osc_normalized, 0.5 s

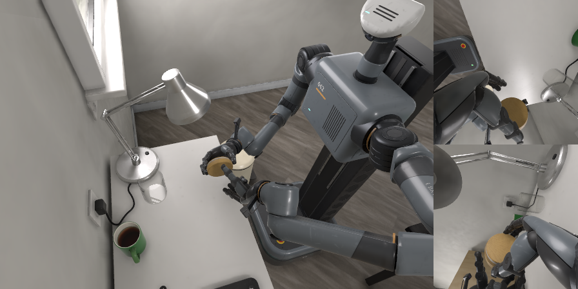R 500 34 151, 18 88 44, 97 -8 -23, 75, tips 17 1 124, 28 90 125, 6 94 124, -13 42 57. L 496 97 160, 45 -89 -12, 15 -6 99, 96, tips 17 13 122, 29 -106 123, 6 -107 125, -13 -40 67. Camera 656 491 856, -19 -60 -78, -96 27 2

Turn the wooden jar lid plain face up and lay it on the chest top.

[-0.004, 0.019, 0.049, 0.098, -0.035, 0.048, -0.24, 0.000, 0.000, 0.000, 0.000, 0.000, 0.000, 0.000, 0.000, 0.000, 0.000, 0.000, 0.000, -0.004, -0.015, 0.001, -0.047, 0.017, 0.002, -1.00, 0.000, 0.000, 0.000, 0.000, 0.000, 0.000, 0.000, 0.000, 0.000, 0.000, 0.000, 0.000]
